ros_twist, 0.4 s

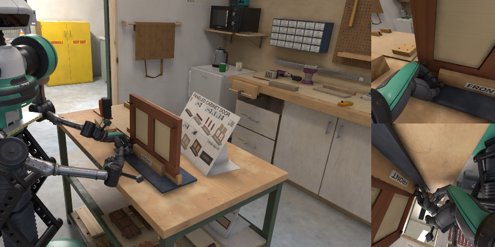R 435 86 93, -13 92 38, -34 32 -89, 40, tips 15 20 124, 24 74 125, 6 74 126, -10 40 66, -21 39 60. L 423 241 29, 64 -7 -76, -21 -97 -9, 7, tips 15 -31 124, 15 -62 126, 6 -44 74, -10 -40 66, -22 -39 59. Base. Camera 829 -1026 700, -10 93 -37, 99 13 6

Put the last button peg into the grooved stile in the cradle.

right_twist: {linear: {x: 0.000, y: 0.000, z: 0.000}, angular: {x: 0.00, y: 0.00, z: 0.00}}
right_gripper: {position: 0.040}
right_thumb: {thumb_x: 0.000, thumb_y: 0.000, thumb_z: 0.000}
right_index: {index_x: 0.000, index_y: 0.000, index_z: 0.000}
right_middle: {middle_x: 0.000, middle_y: 0.000, middle_z: 0.000}
right_ring: {ring_x: 0.000, ring_y: 0.000, ring_z: 0.000}
right_little: {little_x: 0.000, little_y: 0.000, little_z: 0.000}
left_twist: {linear: {x: 0.006, y: -0.001, z: -0.006}, angular: {x: 0.00, y: 0.00, z: 0.00}}
left_gripper: {position: 0.006}
left_thumb: {thumb_x: 0.000, thumb_y: 0.000, thumb_z: 0.000}
left_index: {index_x: 0.000, index_y: 0.000, index_z: 0.000}
left_middle: {middle_x: 0.000, middle_y: 0.000, middle_z: 0.000}
left_ring: {ring_x: 0.000, ring_y: 0.000, ring_z: 0.000}
left_little: {little_x: 0.000, little_y: 0.000, little_z: 0.000}
cmd_vel: {linear: {x: 0.000, y: 0.000}, angular: {z: 0.000}}
